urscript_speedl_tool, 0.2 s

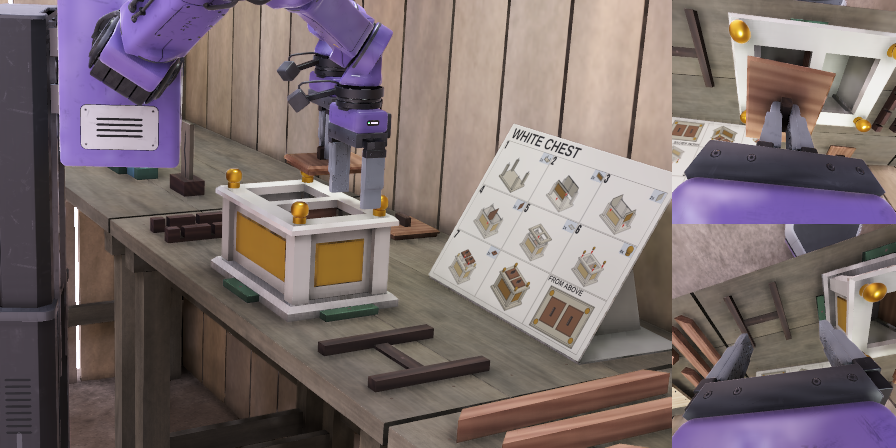R 43 365 1559, 0 100 0, -41 1 91, 94. L 7 351 1785, 0 100 0, -40 -1 92, 13. Base. Camera 1417, 1 26 97, 100 -5 0

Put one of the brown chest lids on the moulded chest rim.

speedl(in_tool([0.000, 0.000, 0.000, 0.00, 0.00, 0.00]), a=5) # right
rq_move(0) # right
speedl(in_tool([0.016, -0.010, 0.152, -0.01, 0.01, -0.05]), a=5) # left
rq_move(236) # left
set_base([0.000, 0.000, 0.00])
